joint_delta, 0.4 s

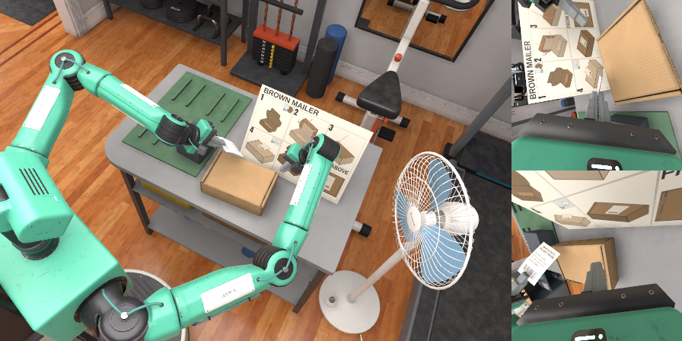R joints 78 22 -50 53 -90 105 12, 746 -176 145, -16 48 -86, 29 -81 -51, 0. L joints 107 32 -101 113 -124 60 -13, 641 26 190, 69 -30 -66, -64 18 -74, 0. Torso joints 517. Base. Camera 107 -532 1192, 45 33 -83, 68 -73 7

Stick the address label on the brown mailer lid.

R499500500500500500500501 L496357498458432673714499 B500500500
